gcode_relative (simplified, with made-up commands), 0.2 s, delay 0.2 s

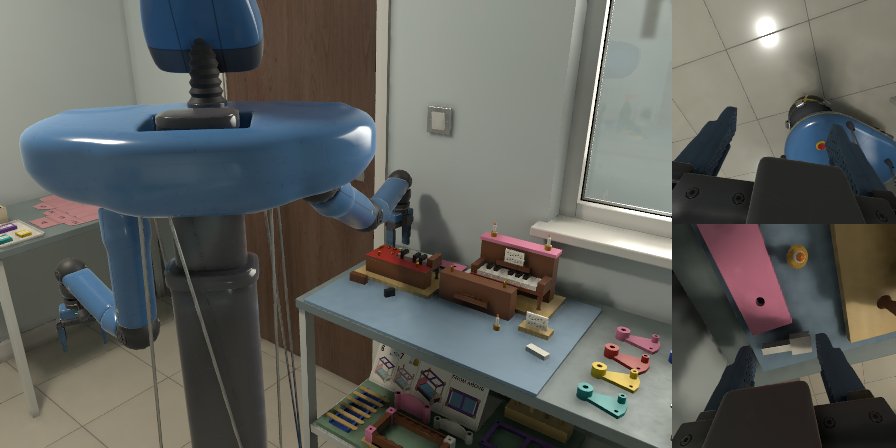R 627 -522 778, 0 -1 -100, -61 79 0, 64. L 310 440 660, 0 0 -100, 30 -95 0, 94. Base. Camera -1157 -152 1563, 93 -8 -37, -9 -100 -1

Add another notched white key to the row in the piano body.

T1 G91 G1 X-0.8 Y0.1 Z-4.2
